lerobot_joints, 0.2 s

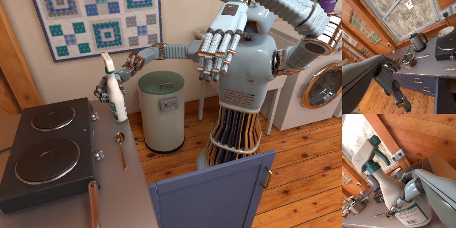R joints -20 72 41 119 62 -24 99, 550 -418 1004, 58 77 -26, 80 -61 -1, 55, tips 15 46 129, 24 116 128, 6 118 128, -12 118 123, -28 117 106. L joints 137 47 -64 76 79 -98 57, 600 4 1235, 0 0 -100, -100 0 0, 108, tips 16 -23 126, 25 -155 127, 6 -155 127, -11 -156 122, -28 -156 103. Torso joints 241. Camera 1170 176 1512, -70 -38 -60, -46 89 -3
{"right_j1.pos": -20.4, "right_j2.pos": 72.4, "right_j3.pos": 41.1, "right_j4.pos": 118.9, "right_j5.pos": 62.0, "right_j6.pos": -24.2, "right_j7.pos": 99.2, "right_grip.pos": 51, "right_thumb_x.pos": 15.2, "right_thumb_y.pos": 45.9, "right_thumb_z.pos": 129.5, "right_index_x.pos": 24.5, "right_index_y.pos": 115.8, "right_index_z.pos": 127.6, "right_middle_x.pos": 5.9, "right_middle_y.pos": 118.1, "right_middle_z.pos": 127.6, "right_ring_x.pos": -11.5, "right_ring_y.pos": 118.2, "right_ring_z.pos": 122.7, "right_little_x.pos": -27.9, "right_little_y.pos": 116.6, "right_little_z.pos": 106.0, "left_j1.pos": 136.7, "left_j2.pos": 47.4, "left_j3.pos": -64.3, "left_j4.pos": 76.4, "left_j5.pos": 78.6, "left_j6.pos": -98.1, "left_j7.pos": 57.4, "left_grip.pos": 100, "left_thumb_x.pos": 16.1, "left_thumb_y.pos": -22.9, "left_thumb_z.pos": 126.4, "left_index_x.pos": 24.9, "left_index_y.pos": -155.2, "left_index_z.pos": 127.3, "left_middle_x.pos": 6.5, "left_middle_y.pos": -155.1, "left_middle_z.pos": 127.3, "left_ring_x.pos": -11.4, "left_ring_y.pos": -155.9, "left_ring_z.pos": 122.4, "left_little_x.pos": -28.0, "left_little_y.pos": -155.7, "left_little_z.pos": 103.1, "t1.pos": 241.3}

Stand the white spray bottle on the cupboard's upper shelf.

{"right_j1.pos": -32.6, "right_j2.pos": 69.1, "right_j3.pos": 52.5, "right_j4.pos": 122.6, "right_j5.pos": 73.3, "right_j6.pos": -22.6, "right_j7.pos": 90.7, "right_grip.pos": 37, "right_thumb_x.pos": 16.3, "right_thumb_y.pos": 61.1, "right_thumb_z.pos": 129.4, "right_index_x.pos": 23.2, "right_index_y.pos": 101.8, "right_index_z.pos": 125.3, "right_middle_x.pos": 6.0, "right_middle_y.pos": 109.2, "right_middle_z.pos": 125.5, "right_ring_x.pos": -11.3, "right_ring_y.pos": 113.0, "right_ring_z.pos": 122.2, "right_little_x.pos": -27.7, "right_little_y.pos": 115.5, "right_little_z.pos": 106.0, "left_j1.pos": 136.5, "left_j2.pos": 47.5, "left_j3.pos": -64.3, "left_j4.pos": 76.7, "left_j5.pos": 78.6, "left_j6.pos": -98.0, "left_j7.pos": 57.6, "left_grip.pos": 100, "left_thumb_x.pos": 16.1, "left_thumb_y.pos": -22.9, "left_thumb_z.pos": 126.4, "left_index_x.pos": 24.9, "left_index_y.pos": -155.2, "left_index_z.pos": 127.3, "left_middle_x.pos": 6.5, "left_middle_y.pos": -155.1, "left_middle_z.pos": 127.3, "left_ring_x.pos": -11.4, "left_ring_y.pos": -155.9, "left_ring_z.pos": 122.4, "left_little_x.pos": -28.0, "left_little_y.pos": -155.7, "left_little_z.pos": 103.1, "t1.pos": 242.5}
